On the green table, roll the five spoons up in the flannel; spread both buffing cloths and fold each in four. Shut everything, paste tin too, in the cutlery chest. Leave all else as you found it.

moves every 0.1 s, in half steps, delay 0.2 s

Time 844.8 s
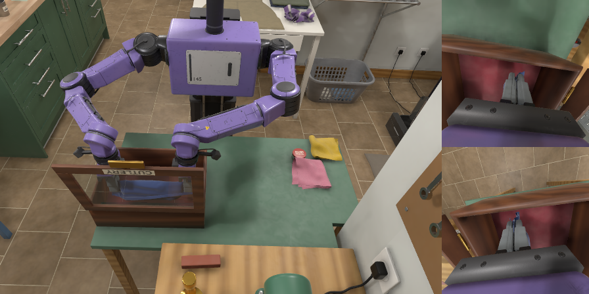C547 R420712396500599488499512599006e378670475 L479712397500599488500488401006e554650442

R502512499 L500514500
R500514500 L502514499498500501500
R500514500497500499500 L501514497
R502514499 L501514497497500499500e503512501
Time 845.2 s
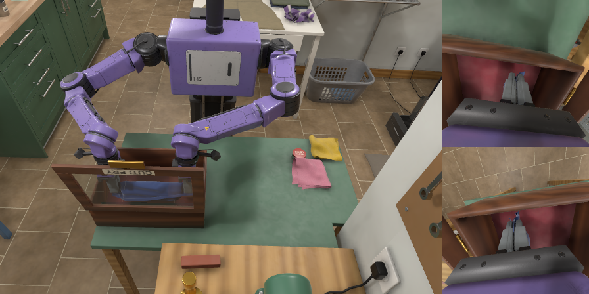C547 R420714396500599487499513599006e377671475 L479714397500599487500487401006e554651442

R502514499497502499500 L501514497497500499500e503514501
R501514497 L501514497
R501514497497500499500 L501514497497500499500
R501514497 L502514496
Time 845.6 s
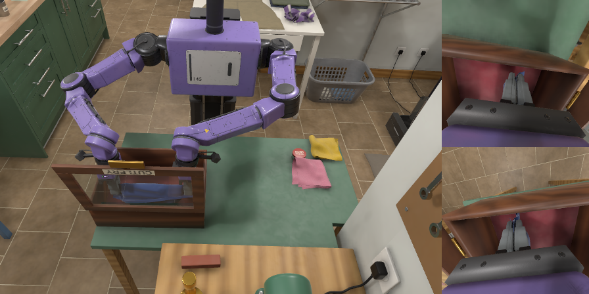C547 R420717396501599486500514599006e377672475 L479716397500599486500486401006e554653442

R501512497496500500500 L500514496496500500500
R501512497 L500514496
R501512497 L501512494496500500500
R500514496497500499500 L501512494
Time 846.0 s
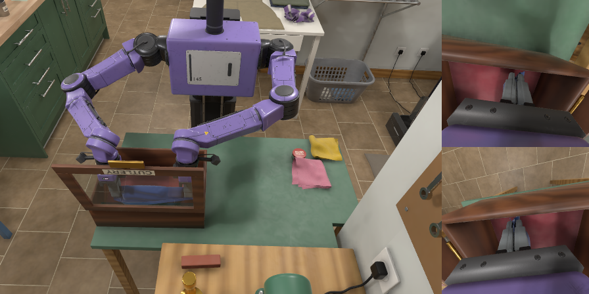C547 R420719395501599485500515599006e377673476 L479719396500599485500485401006e554654442

R500514493496500500500 L502512492496500500500
R500514493 L501512490
R501512490496500500500 L500510488496500500500
R501510490496500500500 L500510488496500500500
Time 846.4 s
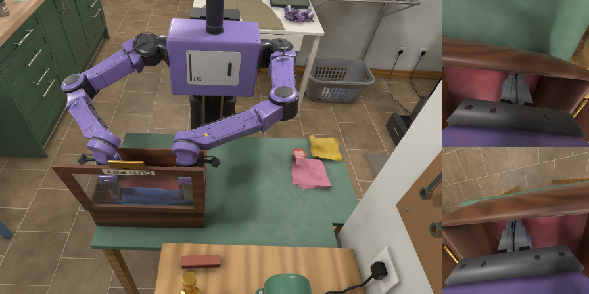C547 R420721395500599483500517599006e377673476 L480721395500599483501483401006e553654442

R501510487496500500500e506512498 L500510488496500500500
R501510487496500500500 L500510488496500500500
R501510487494500499500 L501510487496500500500
R499510487 L501510487494500499500
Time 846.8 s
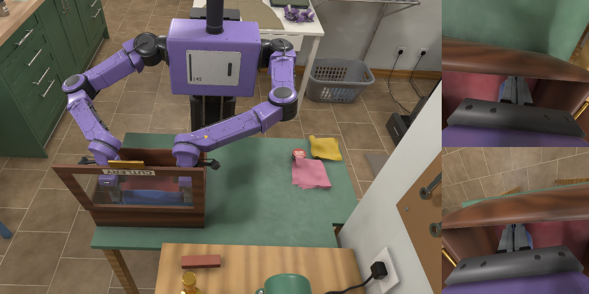C547 R420723393500598481500519598006e378675476 L479723393500598481500481402006e553655442

R499508487496500500500 L500510486494500499500
R500508486496500500500 L500508486494500499500
R500508486494500502500 L500508486494500502500
R500510486493500500500 L500508486494500502500e500510500
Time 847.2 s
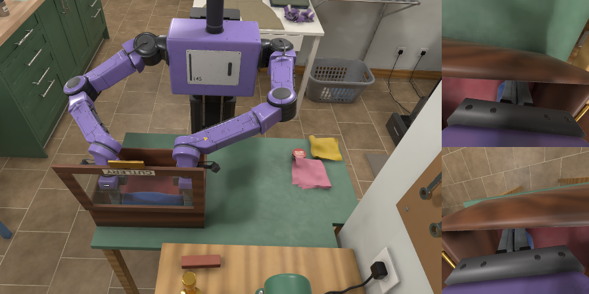C547 R420724391501598479500521598006e379676475 L479724391501598478500478402006e552656442

R500510486 L500508486494500502500e500512500
R501508487494500499500 L500508486494500499500
R501506487 L500508488494500499500
R502504492496500500500
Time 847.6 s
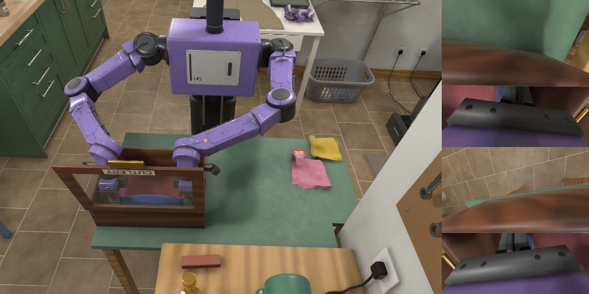C547 R420726388500597476500524597006e379677475 L480726389500597475501475403006e552657442

hold
hold
R500500500
hold
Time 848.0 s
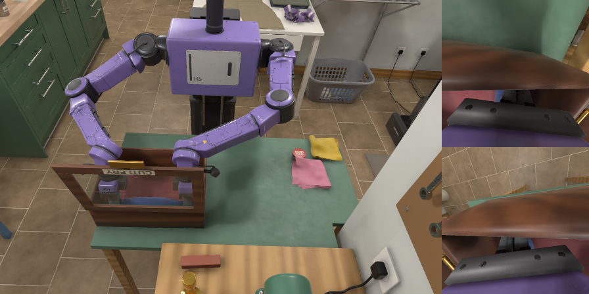C547 R420726387500597474500526597006e379677475 L479726387501596473500473404006e551658442

hold
hold
L502500499
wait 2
R500502500500500500510 L500502500501500502510
R500502500503500501522 L500504500501500502522
hold
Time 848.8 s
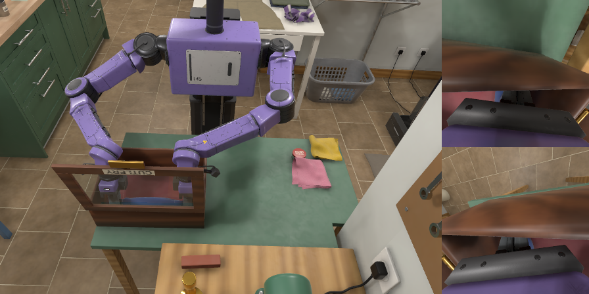C547 R420726387500596474500526596006e379677475 L480726387501596473500473404006e551658442

R500500500502500499512 L500500500501500502512
R498500501500500500500
R498498501500500500510 L500498500500500500510
L500498500
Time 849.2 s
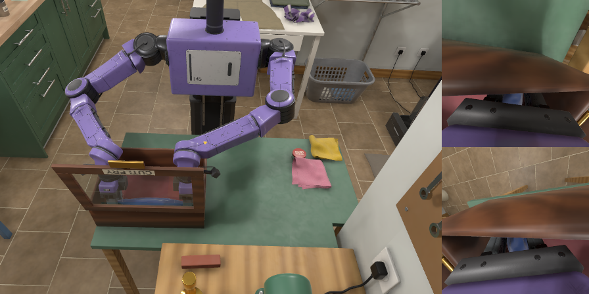C547 R420727387500597475500525597040e380677475 L480727387500597474501474403040e552658442

R500496500500500500504 L500496500500500500504
R500496500 L500496500
R500494500 L500494500
R501490502 L501490502
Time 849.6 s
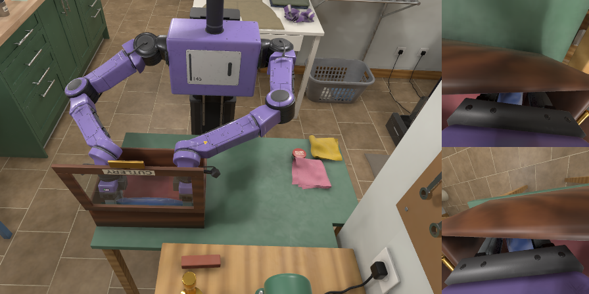C547 R420726387500597475500525597054e379677475 L480727387500597474501474403054e552658442

R499484503 L499484503
R500478504 L500478504
R500472507e497496502 L500474507
R501468509 L501468509
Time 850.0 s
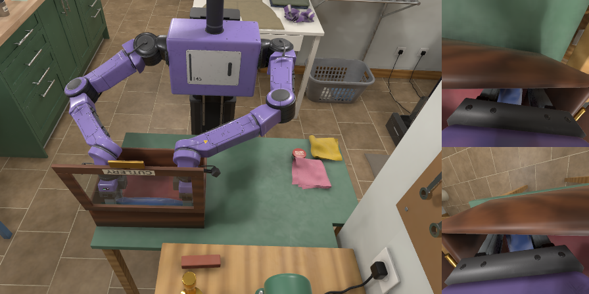C547 R420725387500597475500525597054e379676475 L479725387500597474501474403054e552657442

R501462509 L501462509
R499458510 L501458509e506482498
R499454510 L500454512e506480498
R500448512 L501448513e509478499
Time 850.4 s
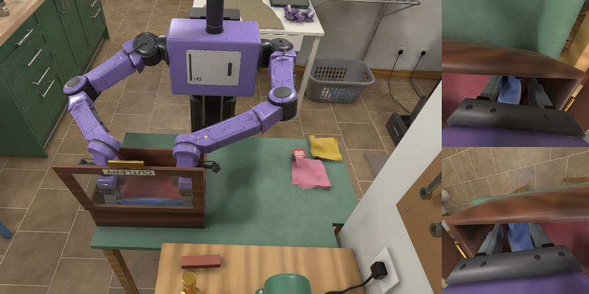C547 R420720389500597474500526597054e378674475 L480720389500597474501474403054e553653442

R501442513e488466503 L500442514
R502438515 L501440516
R501438516 L500436514
R501438516 L501438516
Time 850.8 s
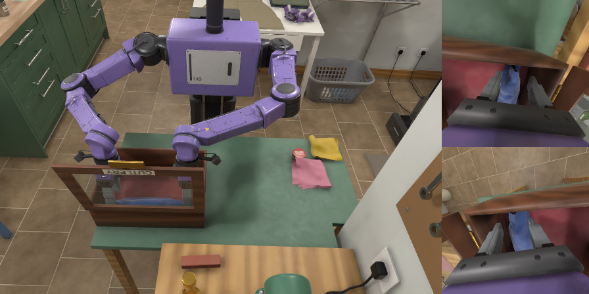C547 R420712391500597474500526597054e376670476 L480712391500597474501474403054e555649442

R500438514 L501438516
R499444513 L501444513
R500452512 L500452512e502476503
R499462510 L501462509e501486502
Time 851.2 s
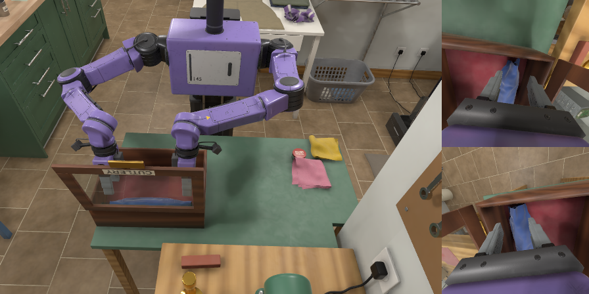C547 R420702393500597474500526597054e375665476 L480702393499597474501474403054e556643442

R500470507 L500470507
R500482504
hold
hold
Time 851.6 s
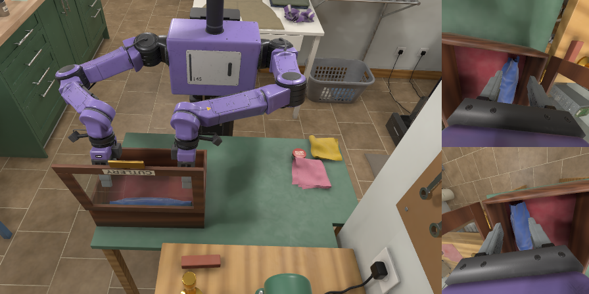C547 R420696394500597474500526597054e375663476 L480696395499597474501474403054e557641443

hold
hold
R494496502 L517496508502498499500
R490492504502500499503 L534492516503492501497
R483488506503500501500 L560486528507486503500
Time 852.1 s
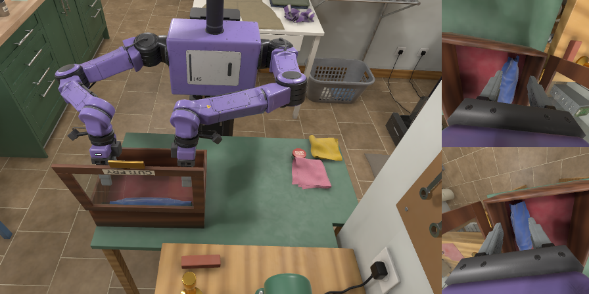C547 R420695394500597475500525597054e375663476 L480695395500597474501474403054e557641443

R478484510503500501503 L580484537509480504500e579480509
R474482512506500501500 L596482543510476505500e595478515
R473480513 L605484549512474504500e601482521
R471482511506500501500 L607486553512474504500e604482529
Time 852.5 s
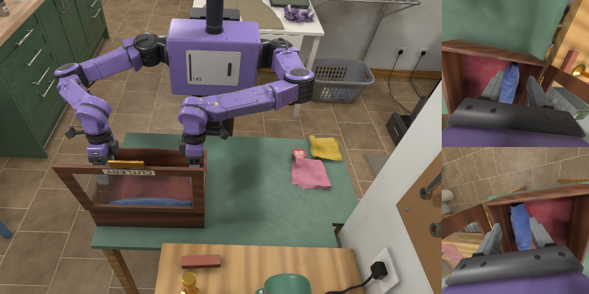C547 R417693395500597476500524597060e374662478 L489693399500597477508477403051e568638444

R471482511504502500505 L608490554512472504497e605486535
R471484511506502501500 L608494554511470502500e602486542
R471484511506500501500 L611498555509466504500e601490547
R473486513507500500500 L611502555509464504500e598492554
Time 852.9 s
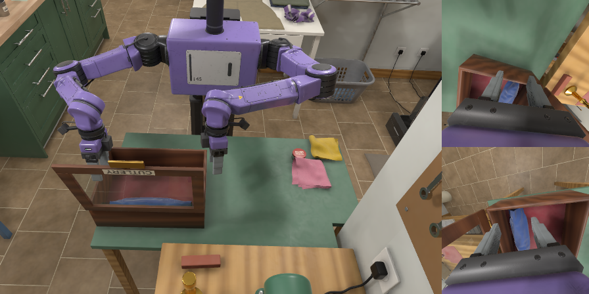C547 R412690397500598478500522598065e373660479 L505691407500598482523483404048e585635449

R471486511506500498505 L611504555509462504497e597496559
R474486512506500498500 L609506556508462502500e593502564
R473488510504500500500 L609508556508462502500
R476488511506500501500 L608510557508462502500
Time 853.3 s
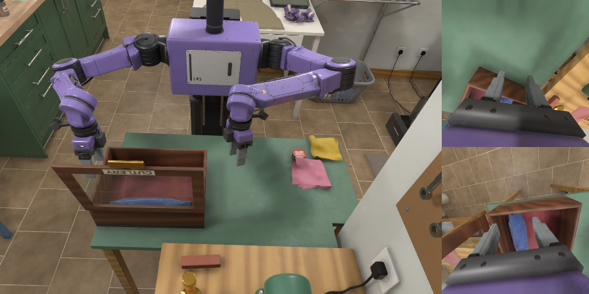C547 R408688399500598482500518598070e372659481 L523691415501599486541487410045e601634458

R474488512506500501505 L609512556508462502497
R476488511506500501500 L608514557507462503500
R474488512506500501500 L609514559507462503500e576534594
R476490511506500501500 L607514560507462503500
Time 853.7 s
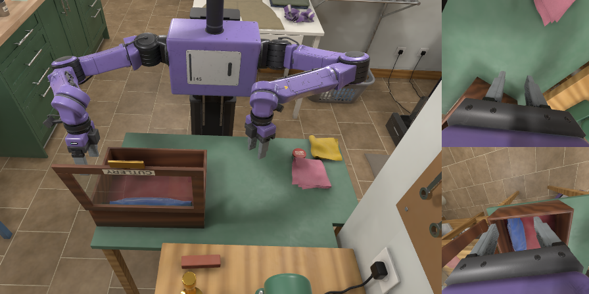C547 R404686401500599485500515599075e371658482 L540693424501600490559491420042e614636471

R476490511506500498505 L608516557508462502497
R476490511506500498500 L608516557508462502500
R474488512506500498500 L606516555508462502500
R474490512506500501500 L606518558507462503500
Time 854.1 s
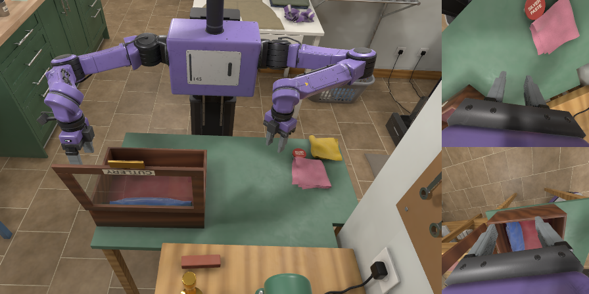C547 R400684402500599488500512599080e370657483 L556695433501600494574495433039e626643488

R474490512506500501505 L607518560506464501497
R475490513506500501500 L610520561504464500500
R475488513507500500500 L610520561504464500500
R475490513507500500500e499498503 L610522561503462498500
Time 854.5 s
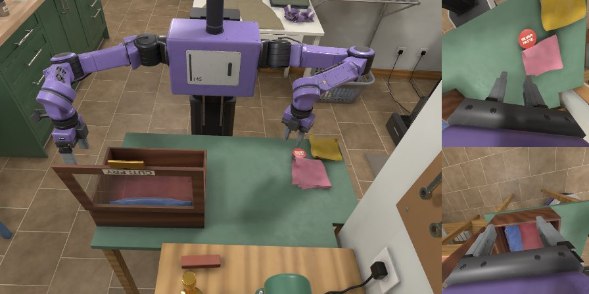C547 R396683404500600491500509600085e370656484 L573698442500600497586498449036e631653507

R474490512507500500504e499500503 L609526559504462500497e488562626
R474490512 L606528558503462498500e479554620
R475490513506500501503 L605532557503464498500e472544608
R475492513507500500500 L601536554503464498500
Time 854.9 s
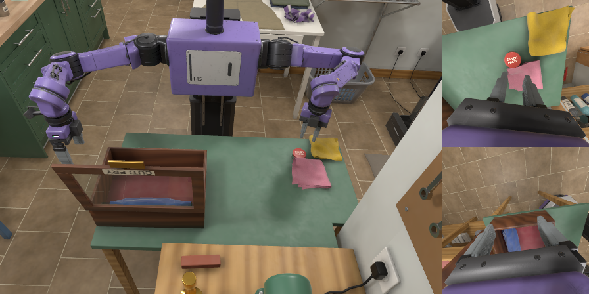C547 R392681406500600494500506600089e370655485 L590701452500600498595500467033e630664527

R475492513 L596540550504464500497
R476494511507500500500 L586550542503466501500
R479496511 L572556535502472499500
R482496509 L555554527502478499500
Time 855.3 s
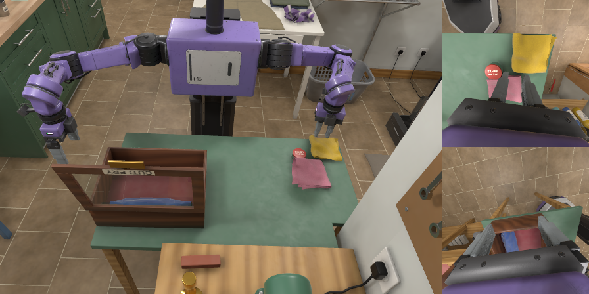C547 R388680408500600498500502600092e369654486 L605707460500600500599500486030e625670541

R487498506503500501500 L541546519501484497500
R490498504 L525530513
hold
L506506501500498500500
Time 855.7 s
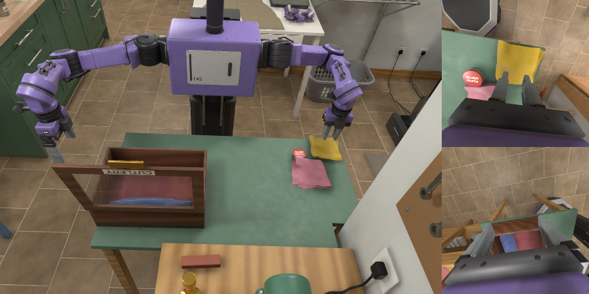C547 R385679410500600500500500600092e369654486 L614715464500600500600500498030e621674547

R500500500
hold
hold
L496504500500500500504
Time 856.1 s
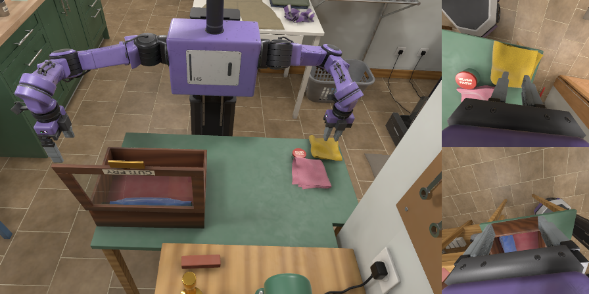C547 R385679410500600500500500600092e369654486 L615716465500600500600500500030e621674547

L491510501500500500514
L486518500
L481524500498500501510e494514502
L483528499e492518503
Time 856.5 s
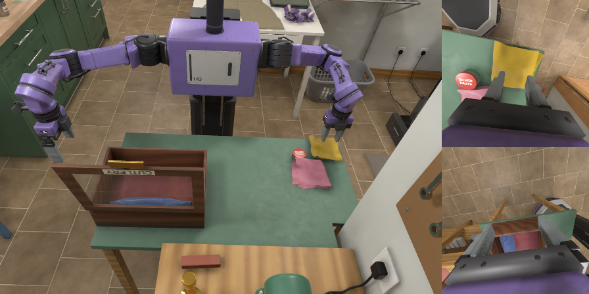C547 R385679410500600500500500600092e369654486 L614718465500600500600500500044e620674547

L484532501
L488534500
L493536500500498500500
L496534500
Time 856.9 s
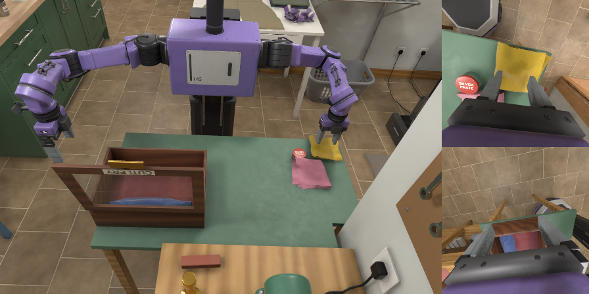C547 R385679410500600500500500600092e369654486 L612722465500600500600500500054e619677548

L497532499
L498526501
L500522500
hold
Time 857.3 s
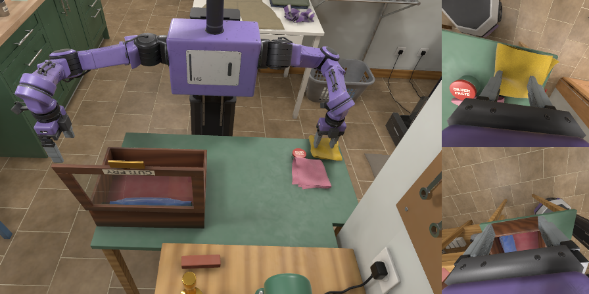C547 R385679410500600500500500600092e369654486 L611728465500600500600500501054e619678548

hold
L500502500
hold
hold
hold
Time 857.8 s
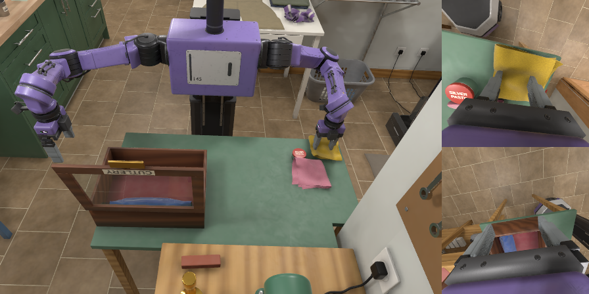C547 R385679410500600500500500600092e369654486 L611729465500600500600500501054e618679548

hold
L500502500
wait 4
L503502501
L507502500
L514502500
L519500500
L522500500
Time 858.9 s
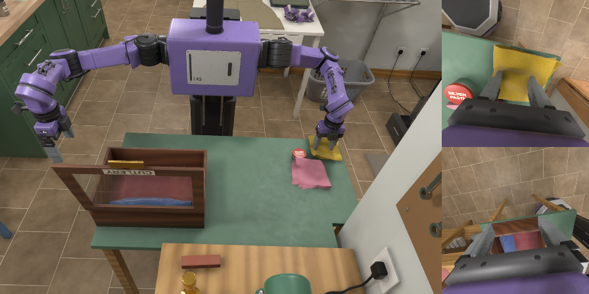C547 R385679410500600500500500600092e369654486 L612730465500600500600500501054e618679548

L522500500
L524502501
L524502501
L524504501
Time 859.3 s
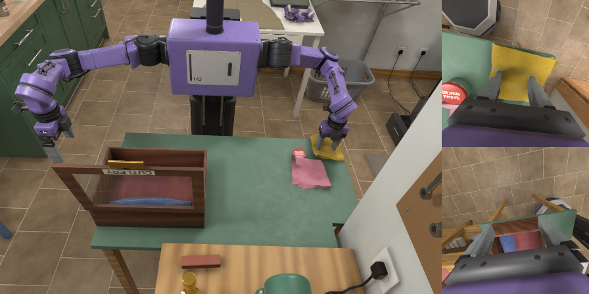C547 R385679410500600500500500600092e369654486 L615730465500600500600500501054e618679549

L523504499
L523504499
L521502499
L517502501
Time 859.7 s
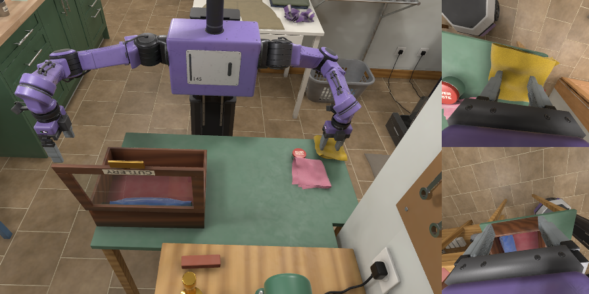C547 R385679410500600500500500600092e369654486 L619730465500600500600500501054e618679549

L513502501
L507502500
L504502500
hold
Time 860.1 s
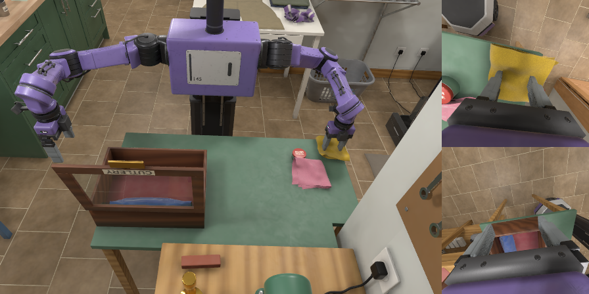C547 R385679410500600500500500600092e369654486 L621731465500600500600500501054e618679549

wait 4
L504502500500502500500
L507502500
L509502499
L509502499
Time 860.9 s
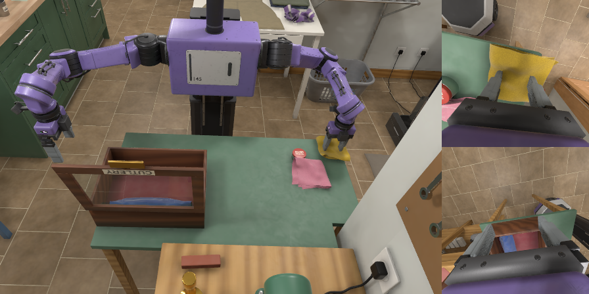C547 R385679410500600500500500600092e369654486 L622731465500600500600500500054e618679549

L509502499
hold
hold
hold
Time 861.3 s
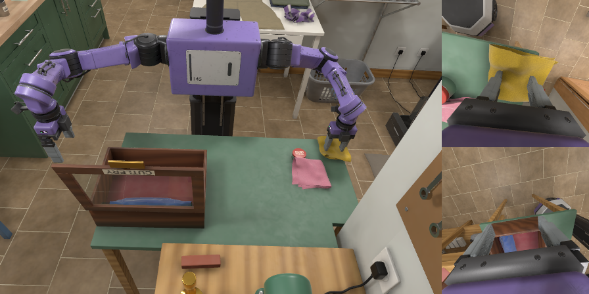C547 R385679410500600500500500600092e369654486 L623731465500600500600500500054e618679548

hold
L501488502
L501472502500500500506
L501458502
L503452501499500503511
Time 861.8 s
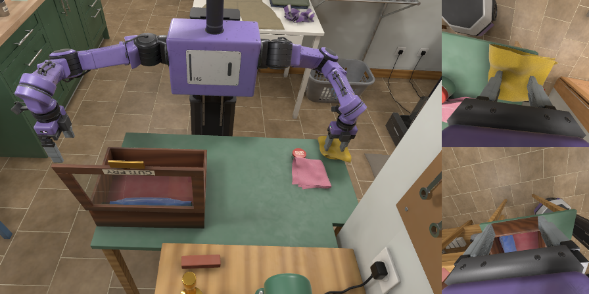C547 R385679410500600500500500600092e369654486 L623730465500600500600500500054e618679549

L513458501501500516500
L524468501500498531505e509494487
L539480499501500542500
L549486499500500548505
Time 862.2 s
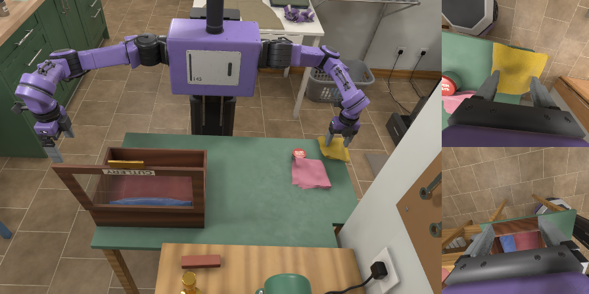C547 R385679410500600500500500600092e369654486 L624723465496600500600504500070e619676548

L552494500501500549500
L549500499500500548505
L545512500500500548500
L539522499500500548504
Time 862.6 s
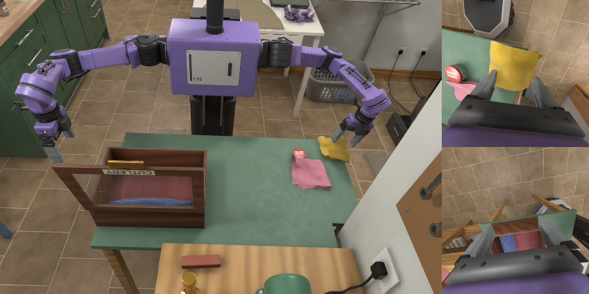C547 R385679410500600500500500600092e369654486 L632721465471596500596529500080e622675544

L531532500500500548500e519494452
L521538499500500548500e519496448
L509548499500500548500
L498552501500498548504
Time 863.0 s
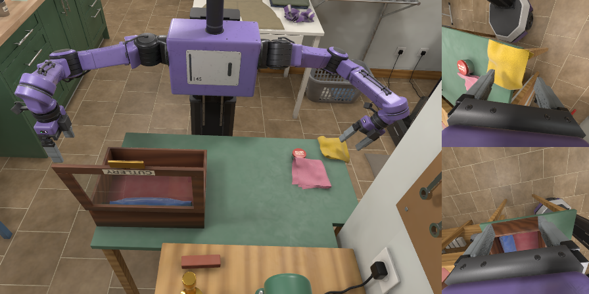C547 R385679410500600500500500600092e369654486 L637725465446584500584554500084e626673536

L486550500499498543500
L472540501500498538500
L460526500499498529500
L451512501498498520500
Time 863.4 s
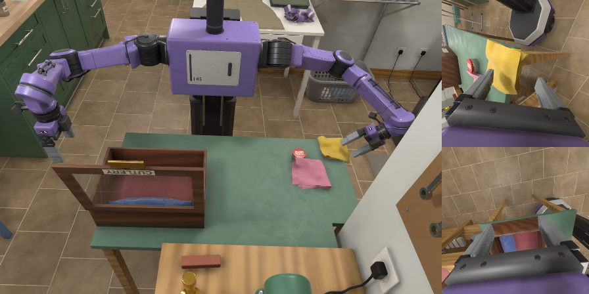C547 R385679410500600500500500600092e369654486 L637733465426567500567574500088e628672528

L452502502499500513500
L459496502500500507500e492514521
L474494500
hold
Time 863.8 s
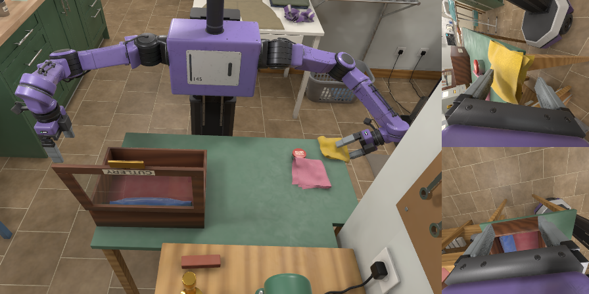C547 R385679410500600500500500600092e369654486 L630735465419558500558581500088e628673529

hold
hold
hold
L498500501
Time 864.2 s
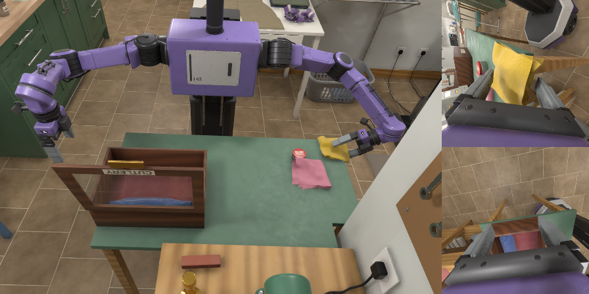C547 R385679410500600500500500600092e369654486 L627734465418558500558582500088e627674530

L494500502
L490500499
L486500500
L486500500
L484500501
L484500501
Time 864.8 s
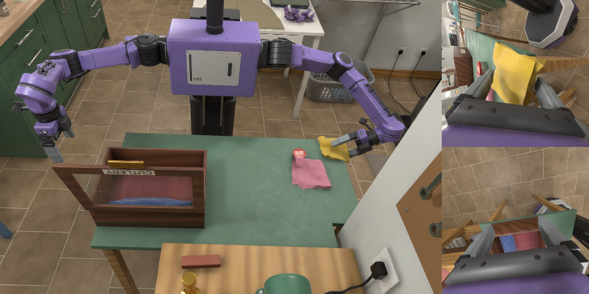C547 R385679410500600500500500600092e369654486 L626734465418558500558582500088e627675531

L486498500
hold
L496494500
L498490501
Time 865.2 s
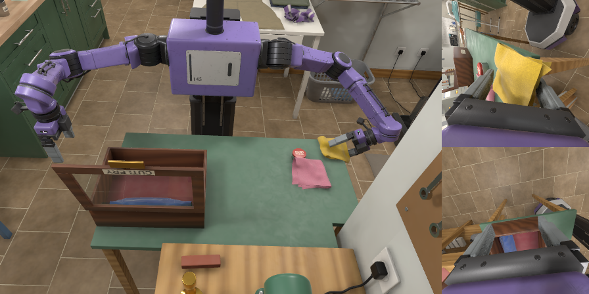C547 R385679410500600500500500600092e369654486 L623734465418558500558582500088e626675532

L501486502
L506488501
L509490499
L513492499
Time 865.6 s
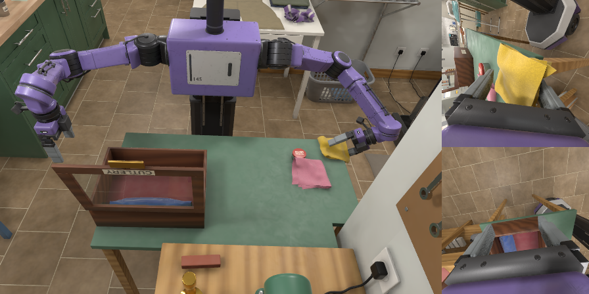C547 R385679410500600500500500600092e369654486 L623733465418558500558582500088e626674533

L513492499501500502495
L514492500
L513492501500500500492
L513490501
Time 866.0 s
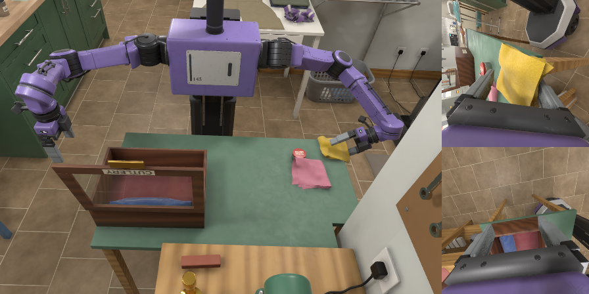C547 R385679410500600500500500600092e369654486 L625731465418557500557582500083e627673532

L514490500498500501500
L513492499499500503490
L513492499
L513492499499500503486
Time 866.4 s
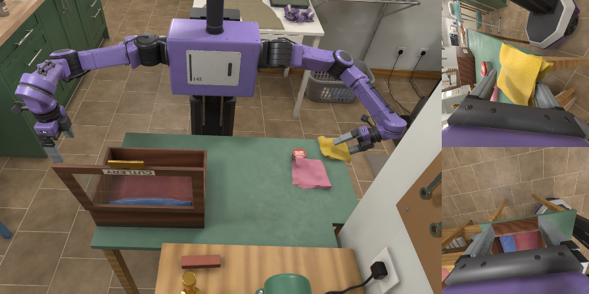C547 R385679410500600500500500600092e369654486 L627730465418557499557582500065e627672531

L512492500500500504500
L510492501500500504493
L510494501
L507496500
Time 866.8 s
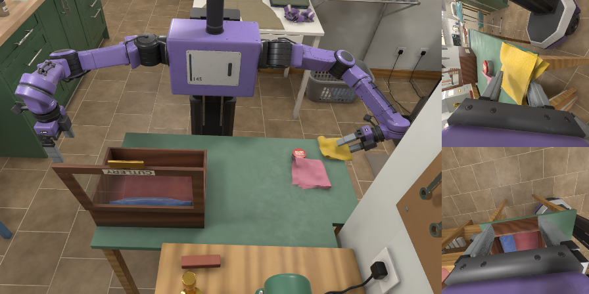C547 R385679410500600500500500600092e369654486 L629729465417556499556583500044e628671529

hold
hold
hold
L503498501501500502490
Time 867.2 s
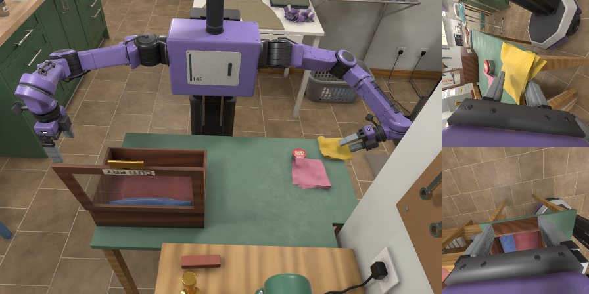C547 R385679410500600500500500600092e369654486 L630728465416555500555584500044e628670528

L504498500501500502471
L507500500500500500500
L507504500499500498492
L507504500
